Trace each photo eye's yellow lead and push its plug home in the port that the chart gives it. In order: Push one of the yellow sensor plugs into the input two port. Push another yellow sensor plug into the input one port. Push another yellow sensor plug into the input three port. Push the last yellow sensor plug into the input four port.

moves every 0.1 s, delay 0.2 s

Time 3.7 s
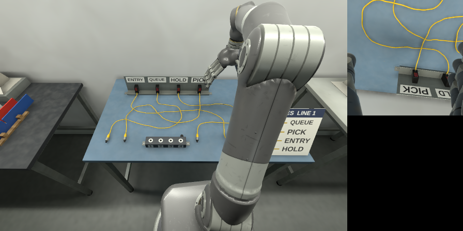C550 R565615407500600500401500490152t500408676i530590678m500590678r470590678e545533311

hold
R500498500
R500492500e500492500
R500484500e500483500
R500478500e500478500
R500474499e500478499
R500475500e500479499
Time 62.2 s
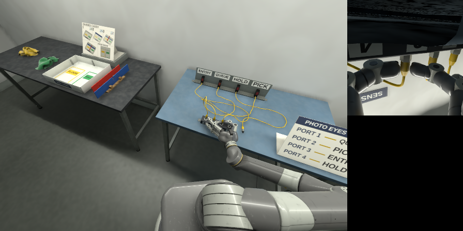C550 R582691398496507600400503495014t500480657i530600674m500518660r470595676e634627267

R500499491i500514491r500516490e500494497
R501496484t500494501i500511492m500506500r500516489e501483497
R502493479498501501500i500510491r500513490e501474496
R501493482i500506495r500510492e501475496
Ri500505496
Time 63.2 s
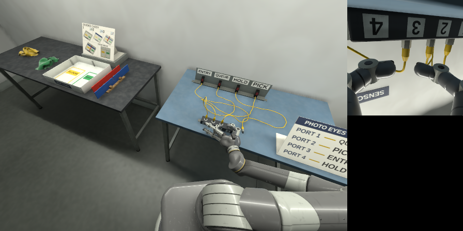C550 R582690389496511599400501496026t500474658i530624658m500524660r470622660e634618265

R506481484483503506500e492438488
R507481486482503506500
R508483490482502506500
R510485492482502506500
R513487494482502506500
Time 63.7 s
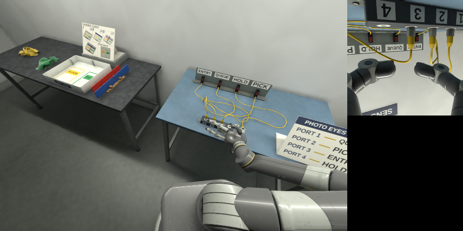C550 R586681382499537593400491502026t500474658i530624657m500524660r470622659e628586261

R516489496481502505500
R520492499479503506500
R522495503477504506500
R521497507477505506500
R519498510478506506500
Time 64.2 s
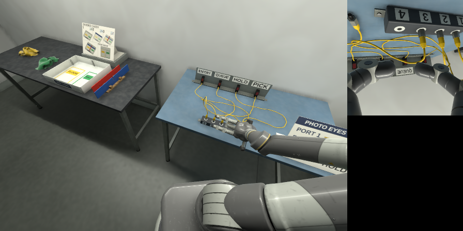C550 R595677380497568573402482513026t500474658i530624657m500524660r470622659e608553269

R517498511479507505500
R517499512480508505500
R517501512481509505500e478494542
R518504512480510505500e487504541
R520506513478510506500e492512545
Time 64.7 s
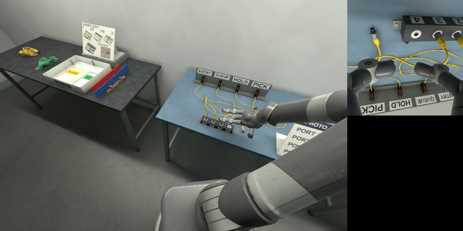C550 R605677385496590543408480533026t500474658i530624657m500524660r470622659e592542290

R520510515478510506500e499521548
R520514515478510506500
R522522514479509506500
R522529513481507506500
R517530510487504504500
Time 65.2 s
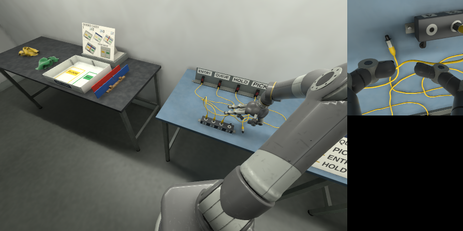C550 R616685393487599503419487558026t500474658i530625657m500524660r470622660e593556314

R511525505
R505514501
hold
R500501500
hold
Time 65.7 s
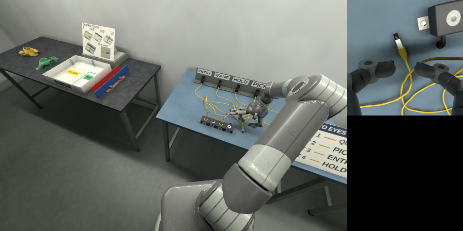C550 R620693395485599496421490561026t500474658i530625657m500524660r470622660e597569324

hold
R498510497500501500500
R496520495500503500500
R495524496500503500500
R497522498501503500500
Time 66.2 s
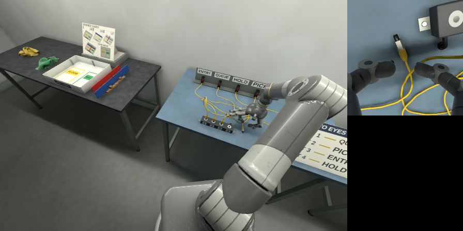C550 R620698394485599496422490562026t500474658i530625657m500524660r470622660e598570325

R498518498
R500513499
R500508500
R500505500
hold
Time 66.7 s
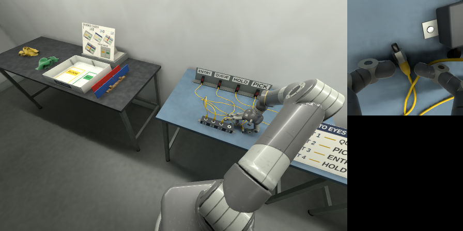C550 R619707393484599497424490564026t500474657i530625657m500524660r470622660e599574326

hold
Rt500504501m500496500r500503497
Rm500495500
Rt500504501m500495500
Rt500503500m500495500
Rt500503500m500495500
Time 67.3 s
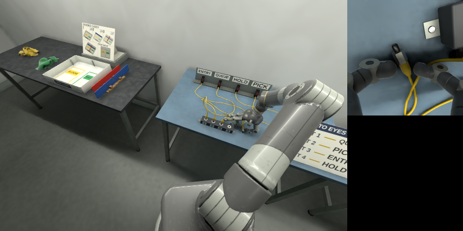C550 R619707393485599497424490564019t500478658i530625657m500520660r470621660e599574326

Rt500503500m500495500
Rt500503500m500499500
Rt500501499m500496498r500503497
Rt500506497i500495505m500488494r500500499
Rt500511494i500493506m500480489r500497503
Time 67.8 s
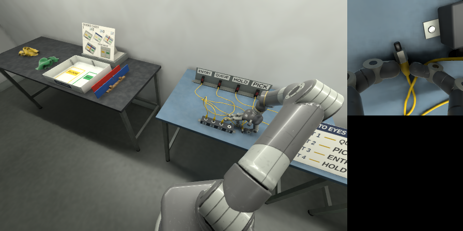C550 R619707393485599497424490564012t500481658i530625657m500516660r470621660e599574326

R500501500t500513493i500493506m500479488r500494505
Ri500492506r500494505
Ri500492506m500480488r500493505
Rt500513493i500492506r500494504
R500500500i500492505r500496503
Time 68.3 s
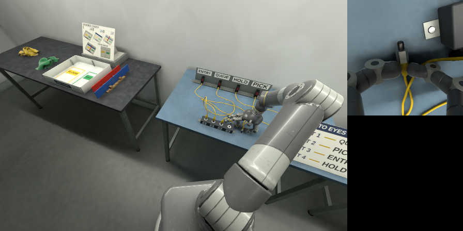C550 R619707393485599497424490564006t500483657i530616664m500512658r470614666e599574326

R500497500i500492505m500479488r500495503
R500494500i500492505
R500491500t500513493i500492504r500498501
R500489500m500478487r500497501
R500488500i500496502r500496502
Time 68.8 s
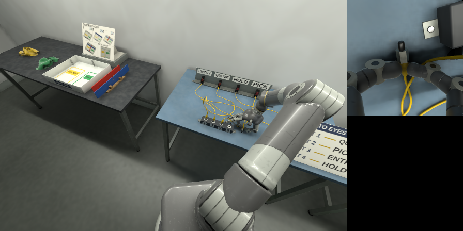C550 R619705393484599497424490564006t500483657i530602673m500512659r470605672e599573326

R500488500t500514493i500495502r500496502
R500492500r500495503
R500497500
hold
hold
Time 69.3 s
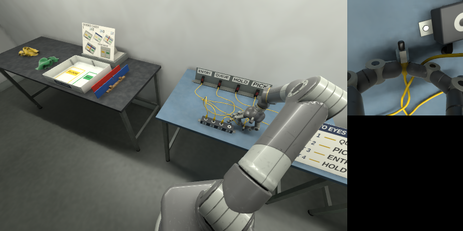C550 R619700393485599497424490564005t500483658i530595676m500512660r470600674e598570324

R499491499504499498500
R498482499509498496500
R497475498514498495500
R496474497517498494500
R495475496517499494500
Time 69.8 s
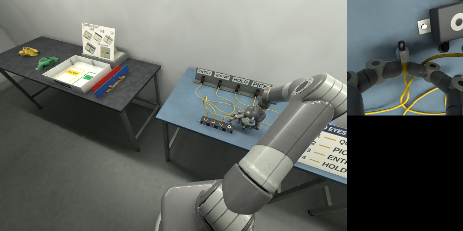C550 R618695393488599506422487562005t500484658i530595676m500512660r470598675e596561317

R494477496517500494500
R493479497518500493500
R493480496518499493500
R492481495518499493500
R492483495518499493500
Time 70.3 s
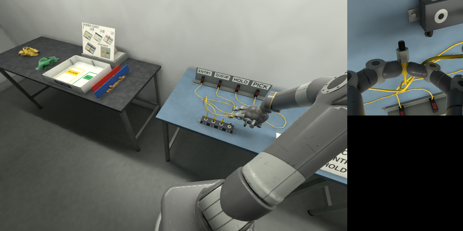C550 R616682392501592538419478555005t500484658i530595676m500512660r470598675e592546299

R490485495517498493500
R489486495517497492500
R487488495517496492500
R486490496518495493500
R485492497518495493500
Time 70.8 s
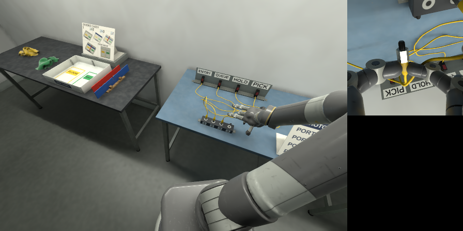C550 R611673390511575565414474544005t500484658i530595676m500512660r470598675e594543284

R484494497517494493500
R482496499517493493500
R482498502517493493500
R483504505517493493500
R485511507517493493500
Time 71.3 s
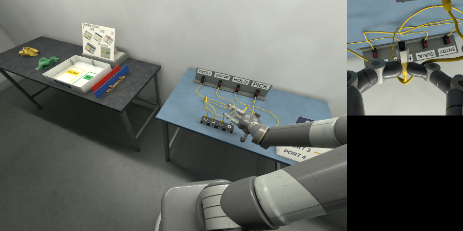C550 R601668389511546588406476525005t500484658i530595676m500512660r470598675e607553277

R488518506518493494500e541561508
R492523506518493494500e536565512
R494529505517494494500e529566518
R495532504516495494500e521563524
R495529503512496496500e514551518
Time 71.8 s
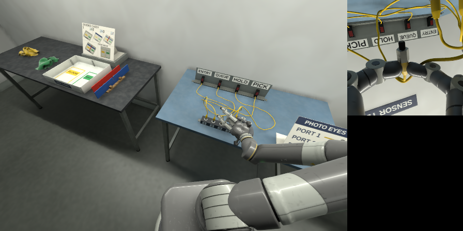C550 R595676392503515599402482506005t500484658i530595676m500512660r470598675e626583282

R497522502506498498500e507535511
R499512500e503517504
hold
hold
hold
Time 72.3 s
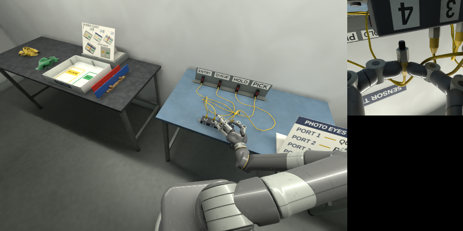C550 R594686393500503600401486500005t500484658i530595676m500512660r470598675e630599288

hold
hold
R500503499500499499500
R500506499500498498500
R500506499
R500505500
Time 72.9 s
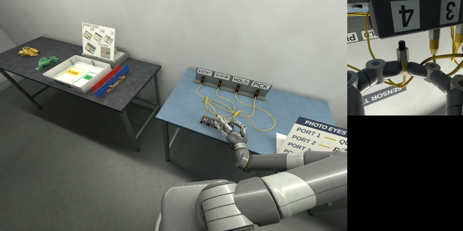C550 R594687393499504600401487500005t500484658i530595676m500512660r470598675e630599288

R500505500
R500505500
R500504500
hold
R500503499
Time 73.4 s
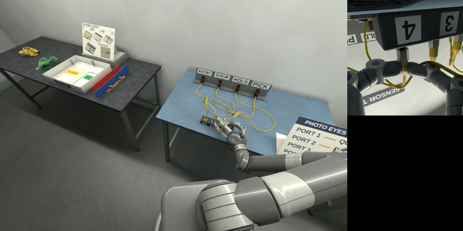C550 R594689393498504600401487499005t500484658i530595676m500512660r470598675e630602289

R500504498
hold
hold
Rt500514491m500477485r500500499
hold
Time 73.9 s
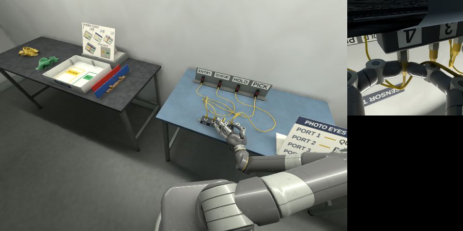C550 R594690393498503600401488499005t500484658i530595676m500512660r470598675e630602289

hold
R500503499r500497501
R499505498
R499507498
R500508499
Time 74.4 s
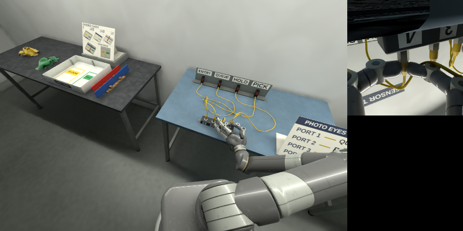C550 R594690392498503600401488499005t500484658i530595676m500512660r470596676e630603289

R500509500
R499510500
hold
hold
hold
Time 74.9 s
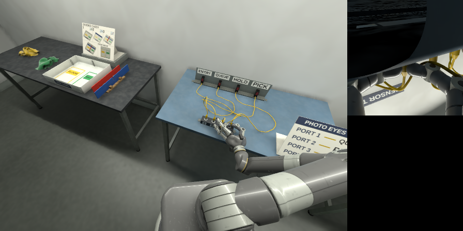C550 R594692393498503600401488499005t500484658i530595676m500512660r470595676e631604290

R500503499
R500501499
R499499499
hold
R499499500
hold
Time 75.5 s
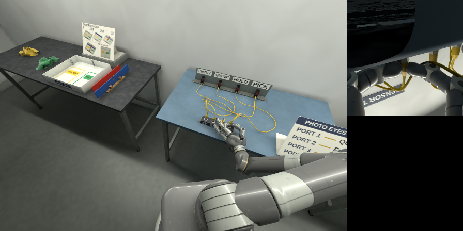C550 R594692392498504600401488499005t500484658i530595676m500512660r470595676e630603289

hold
Rt500513492i500503499m500480487r500503499
Rt500506495i500514493m500490493r500513493
Rt500499499i500517491m500502499r500522487
Rt500496500i500520487m500507500r500519488
R500499500t500496500i500516489m500508500r500516489
Ri500513490m500507501r500511491
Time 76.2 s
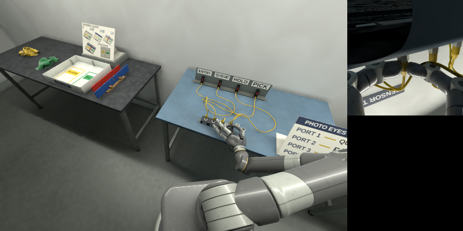C550 R594692392498504600401488499008t500482658i530609669m500513660r470611668e630603289

Rr500507494
hold
R500500496
R500499491
R500498485m500501500
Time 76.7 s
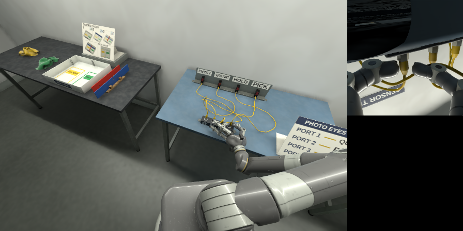C550 R594691392498504600401487499018t500479658i530624658m500520660r470624657e631603288

R500497481
R498497475501500498500t500497500m500503500
R494495469502500496500i500501499m500501500
R491493466502499494500t500494500m500504500
R486490468502499493500
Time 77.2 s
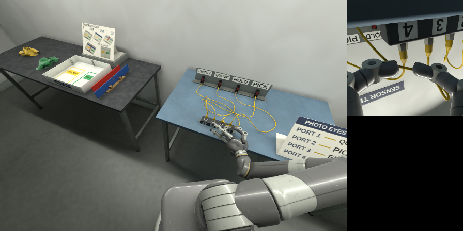C550 R592690379498503600400490499022t500477658i530624658m500522660r470625657e631601281

R484490475502499494500t500492500m500507500
R484492483502499496500t500487503m500514505
R489494491502499497500t500485512m500516515
R495497497t500484516
R499500500500500500500m500509510
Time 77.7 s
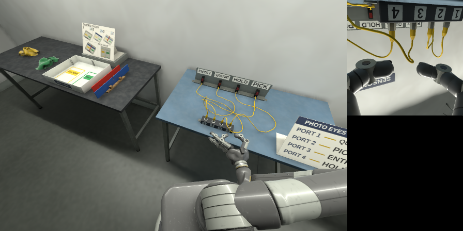C550 R586685367497501600400499497043t500467659i530623658m500533663r470625657e632599276

hold
hold
hold
Rt500501499
hold
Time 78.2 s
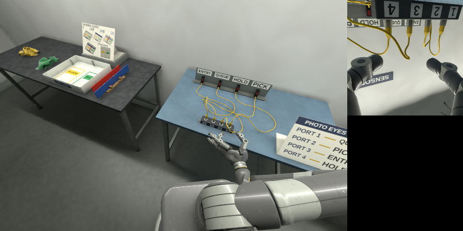C550 R585685367497500600400500497070t500452675i530623658m500545677r470625657e632599276

hold
hold
hold
hold
hold
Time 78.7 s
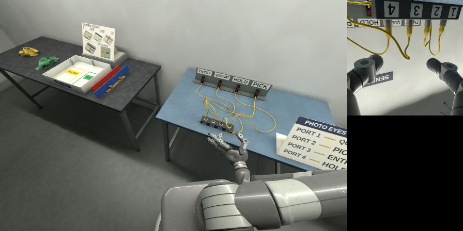C550 R585685367497500600400500497070t500453675i530623658m500545677r470625657e632599277

hold
hold
hold
hold
hold
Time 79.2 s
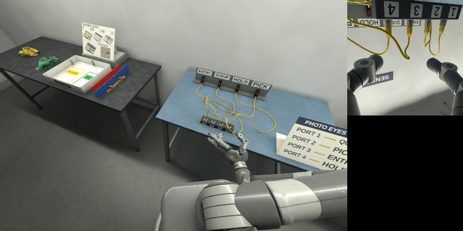C550 R585685367497500600400500497070t500453675i530623658m500545677r470625657e632599277

done
